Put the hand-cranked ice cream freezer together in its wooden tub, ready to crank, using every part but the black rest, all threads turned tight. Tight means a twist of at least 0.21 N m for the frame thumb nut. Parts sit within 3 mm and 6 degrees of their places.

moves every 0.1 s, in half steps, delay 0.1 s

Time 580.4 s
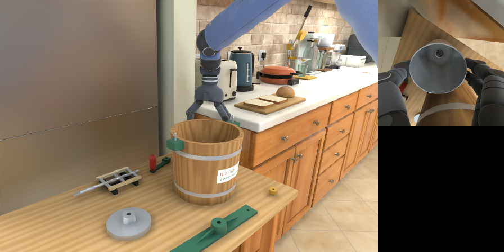C520 R517591506500600500594500467109t500426677i515557678m485558678e569457411

Rm500495500
Rt500511500i500495500m500496500
Rt500518500i500491500m500493500
Rt500521501i500487500m500489500
Rt500517501i500486500m500486500
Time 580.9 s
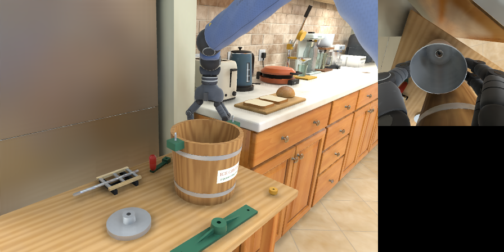C520 R517591506500600500594500467104t500431676i515558678m485557678e569457411

R501488496
R501474496
R501456496
R501440498
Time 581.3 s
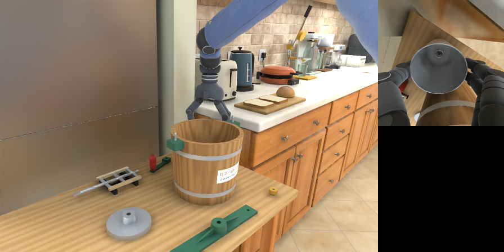C520 R517589506500600500594500467104t500431676i515557678m485557678e569456410

R499426498
R501416498
R501404498
R501398496
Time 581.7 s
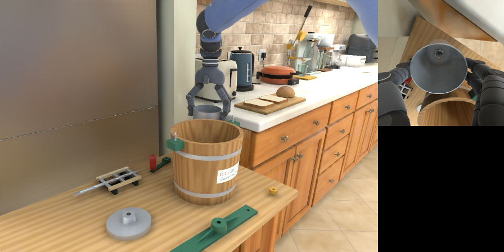C520 R517573506500600500594500467104t500431676i515558678m485557678e569449405

R501392498
R501392498
R499394496
R499394489
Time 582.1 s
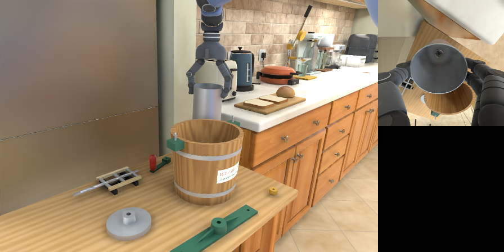C520 R517551506500600500594500467104t500431676i515558678m485557678e566441397

R499402471e488478474
R498416446e512478476
R496438422e536480481
R495456408e557486488
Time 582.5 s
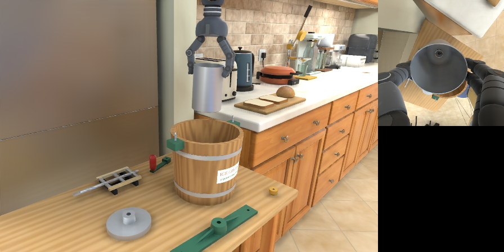C520 R516532498500600501594500467104t500431676i515558678m485557678e566433389

R494474397e571498498
R493486395e578508508
R494496397e569508504
R495504401
